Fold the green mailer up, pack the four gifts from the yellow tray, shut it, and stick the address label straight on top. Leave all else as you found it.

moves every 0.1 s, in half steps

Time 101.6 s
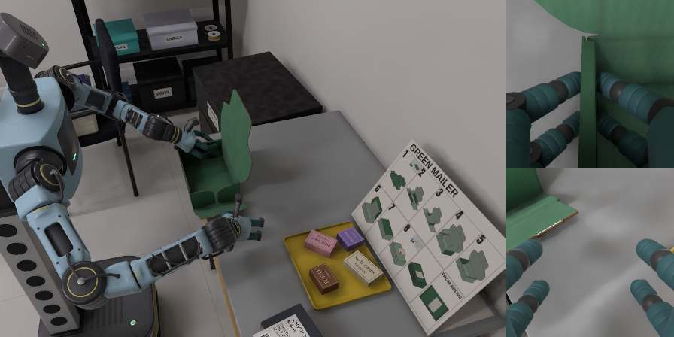C541 R491738458525565572595500467070t519457631i519543631m481542631r481457631e407708389 L459749556576560525528505404003t518509630i519490629m481492630r481511628e366730598

R486474538493508501500
R483466548492510502500
R482464549491510504500
R482462549492510502500
R482462549492512502500
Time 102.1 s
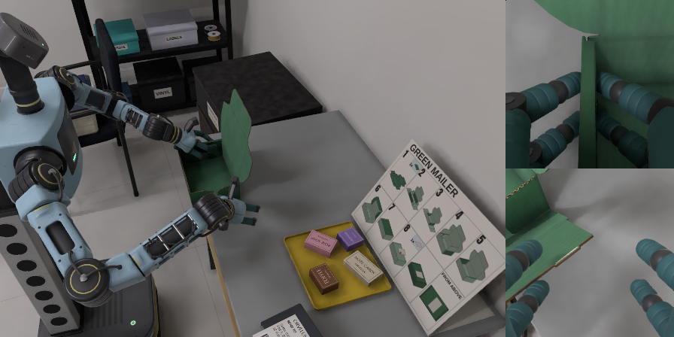C541 R488732468529570566592499461070t519457631i519543631m481542631r481457631e409707390 L459749556576560525528505404003t518509630i519490629m481492630r481511628e366730598

R481462551491514504500
R477466554489524508500
R473470554488536509500
R471472553485544510500
R471472553486548508500r500499500
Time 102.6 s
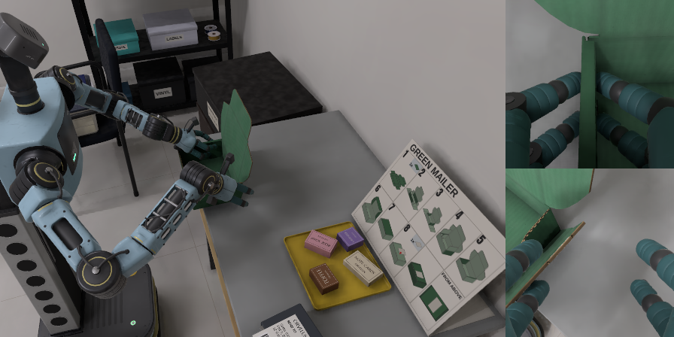C541 R483725479537577553582500443070t519457631i519543631m481542631r481457631e415706395 L459749556576560525528505404003t518509630i519490629m481492630r481511628e366730598

R472478555489548508500
R469488556494548506500e541504554
R466494557495548504500
R466498557498548504500t500503500
R466508554499550502500i500495500m500495500r500503500
